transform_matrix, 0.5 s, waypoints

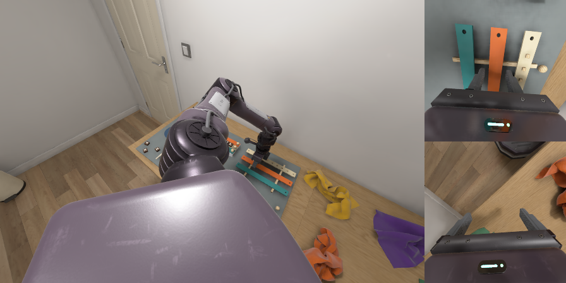R 491 -266 903, 0 0 -100, 0 100 0, 110. L 429 468 845, 0 0 -100, 77 64 0, 47. Base. Head 77 49. Camera 73 78 1577, 15 63 -76, 97 -23 0
right matrix: -1.000 0.001 -0.002 0.491 0.001 1.000 -0.001 -0.266 0.002 -0.001 -1.000 0.903; gripper: 0.110
left matrix: -0.642 0.766 -0.003 0.429 0.766 0.642 0.004 0.468 0.005 0.000 -1.000 0.845; gripper: 0.047
base: 0.000 0.000 0.000
head: 1.336 0.863

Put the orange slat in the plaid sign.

right matrix: -1.000 0.001 -0.001 0.492 0.001 1.000 0.000 -0.266 0.001 0.000 -1.000 0.903
left matrix: -0.642 0.767 -0.004 0.429 0.767 0.642 0.002 0.467 0.004 -0.001 -1.000 0.834; gripper: 0.007
head: 1.334 0.864
